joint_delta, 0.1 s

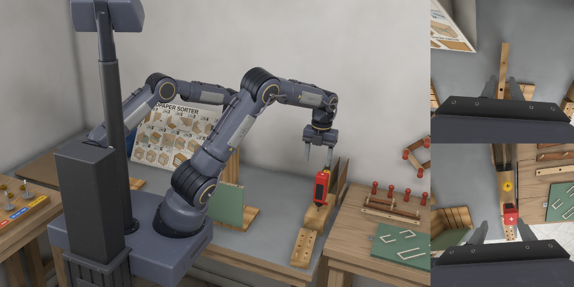R joints 15 26 -16 75 -11 70 -26, 470 -473 272, 0 0 -100, -1 -100 0, 64. L joints -37 70 -15 49 -3 72 33, 566 -97 188, 0 0 -100, 1 -100 0, 30. Torso joints 581. Base. Camera -960 -765 1019, 81 39 -43, 43 -90 0

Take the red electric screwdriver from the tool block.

R532513497495508482469500 L501499501501500499499500 B500500500
